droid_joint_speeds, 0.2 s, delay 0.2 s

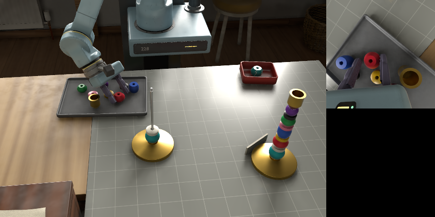R joints 14 45 -25 113 63 65 16, 539 -160 22, 41 45 -79, 73 -68 0, 46. Torso joints 449. Camera 1293 -91 656, -74 8 -67, 10 100 0

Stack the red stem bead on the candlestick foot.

[-0.02, 0.00, -0.01, -0.02, -0.05, 0.00, 0.06, 0.92, 0.000]
